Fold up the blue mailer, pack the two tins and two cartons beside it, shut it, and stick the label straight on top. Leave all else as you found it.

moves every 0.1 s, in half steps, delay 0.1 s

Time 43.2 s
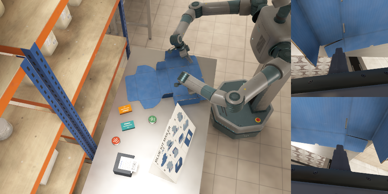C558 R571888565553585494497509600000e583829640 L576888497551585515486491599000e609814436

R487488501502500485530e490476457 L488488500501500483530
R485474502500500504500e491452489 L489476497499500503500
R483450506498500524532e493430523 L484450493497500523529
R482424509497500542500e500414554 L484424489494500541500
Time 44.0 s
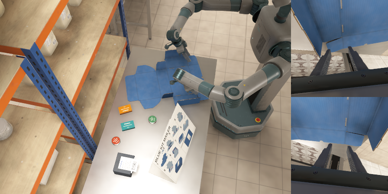C558 R567875563546589494504505600049e581810640 L569877496545588515480493598056e608807437

R556468384534584526503e489426425 L406538530473412517511
R557482386532586525500e491424412 L407538531473412517500
R558510392526588527500 L408536530471412518511
R554542401518590529500 L408536533471412518500
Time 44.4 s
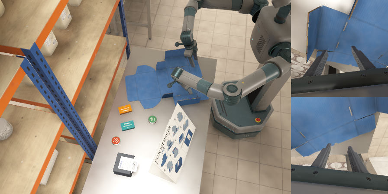C558 R575869545528596495547491588055e579798630 L553882501528594518438503578078e605805441

R550570409513590529503 L406538534471410518510
R547586415509590530500 L406538534471410518500
R545592416508590528500 L406538534471412518511
R545592416508592528500 L408538533471412518500
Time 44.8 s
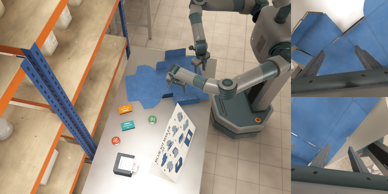C558 R583878529509600496585495552058e579794615 L538888506512599512407506537099e600805451

R537576430506576525500 L423530528477428516500
R525548457503548517500 L453520519486454511500
R512520481501522509503 L480508510493478507500
hold
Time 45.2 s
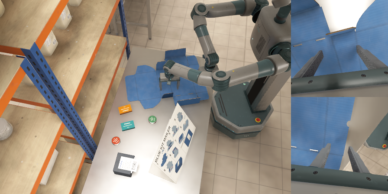C558 R589892517494600500599506511058e580796596 L525894510501600501400501495110e594806465

L501498502
hold
hold
hold
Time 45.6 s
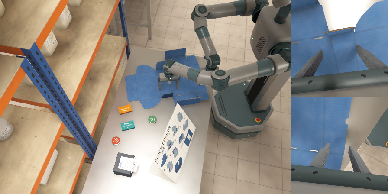C558 R590892516492600500599508508061e581797595 L524894510500600500400500492110e594806466

hold
hold
R502498503
L504498502
R502498503 L505498501
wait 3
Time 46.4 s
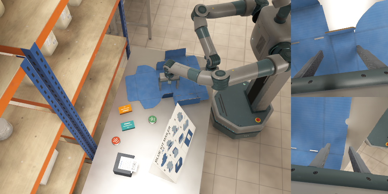C558 R590892517492600500599508508061e581797595 L524894510500600500400500492110e594806466

hold
R491486543496528498508
R483474583493556497517e490478591
R474464619491580494500
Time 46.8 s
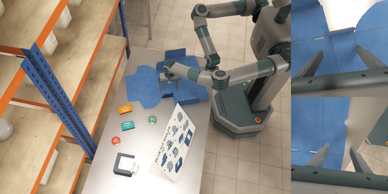C558 R589892519493600500600507501077e580796597 L524894510500600500400500492110e594806466

R473464629491588494508
R471466630491590494500
R473472629493588493506 L509492499500504500497
R473486629493588493500e517496642 L541468491500528500497
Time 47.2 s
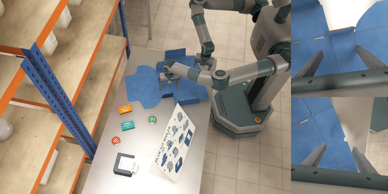C558 R583886542496600497586502448092e579791625 L524894511500600500400500492107e594805465

R473504629495588491504e521508635 L581442483503554501500
R473518629496588490500e526518632 L618432486503576501500
R473526629496588490504e532524626 L642440498505584501497
R473530629495588489500e539526626 L652462515504588500500e544460419
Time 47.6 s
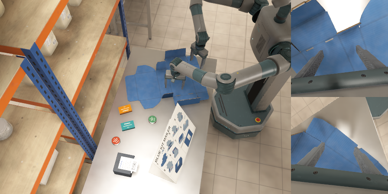C558 R579887561498600495555497417100e582792642 L537886509499600501402498521104e598799455

R472532623496584490500 L656480522504588500500e540478431
R481522589498560492500 L655492508502590499500e543484432
R490512548 L651496483503592501497
R499502514500512500500 L640498445503592501500
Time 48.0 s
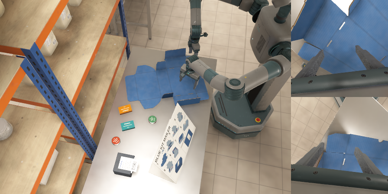C558 R575891579501600492515492401100e589796662 L561883511498600503425496566101e606794441

L627506416504590502500
L602528410504590502500
L580550423504586502500
L550548451501562502500e539530457
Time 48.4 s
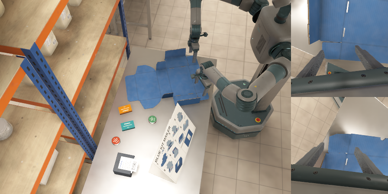C558 R575892580501600493512493401100e590796664 L581885499498600506467493594101e619795424

L526530477500534500500
hold
hold
hold
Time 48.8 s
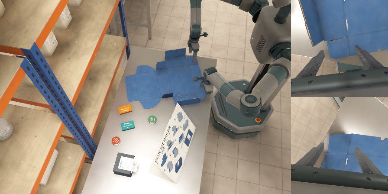C558 R575892580501600493512493401100e590796664 L585890495499600507488493599101e624798418

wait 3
R500498500 L500500500
hold
hold
R502498499
hold
hold
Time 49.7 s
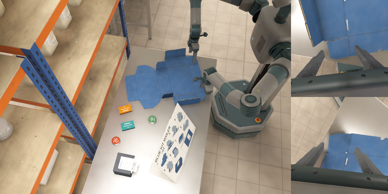C558 R574892580501600493512493401100e589796663 L585891495499600507488493599101e624799418

R502520496 L503520505
R503542493 L504540507
R504552491 L505548511
R503542489 L501542513
R503526486 L500524516500500500500
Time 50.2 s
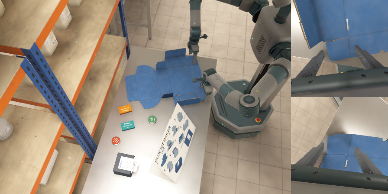C558 R575897579501600493512493401100e588799662 L585896495499600507488493599101e623802419

R505508485 L500510516
R505492485 L500492516503500501500
R503476486496500500500 L499478514505500501500
R504462484493500500500 L500464519508500502500
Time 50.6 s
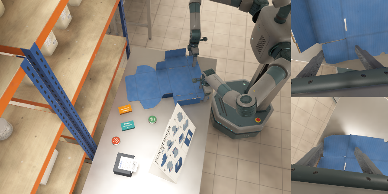C558 R575899576501600493512493401100e587801659 L585898498499600507488493599101e621803421

R504450476487500498500 L500456523510500501500
R506440468485500498500e505478509 L498448532514500501500e507480496
R508438460482500497477e506478510 L497444537517500501476
R507444458480500498500 L497450537520500502500
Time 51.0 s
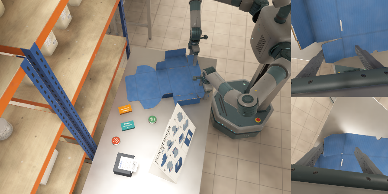C558 R575893574501599489512489401100e588799661 L584892501499599511487489599101e622801420

R507456458480500498465 L496458540519500505474
R507472446480500498500 L495474553518500503500
R509486431480500498500 L493488570518500503500
R512506420479500496500 L492506582520500502500
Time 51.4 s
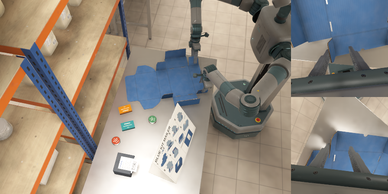C558 R576885566503598478512478403060e589797662 L583885507497598522488478597061e623799419

R513522417477500497500 L491520585523500503500
R511540430480500498500e486548473 L494538571521500504500e478544518
R510552447483500499500 L497550556518500503500
R506556464486500499500 L500556538515500502500
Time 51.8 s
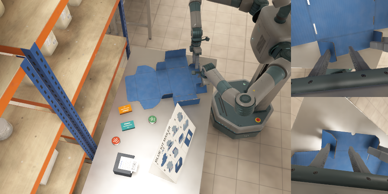C558 R578889552504594466511466407060e586804656 L582889521496594534488466593060e618806424

R505548478488500500500 L500548523
R504510491503500501500 L500510512497500499500
R502468503517500501500 L502468499483500499500
R499440529530500503500 L507440473470500497500e476432529
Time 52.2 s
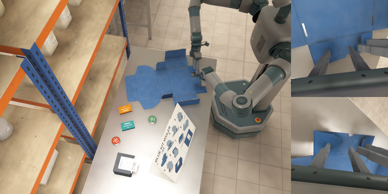C558 R578896549505592462511461408060e585809656 L581896525496592538488462592060e618811425

R496436559534500505500 L511436442466500498500e491424512
R493456589534500505500 L514456412465500496500e507436496
R491480604531500505475 L515480397469500495475e518460484
R490512595524500502500 L513512406476500496500e521486478
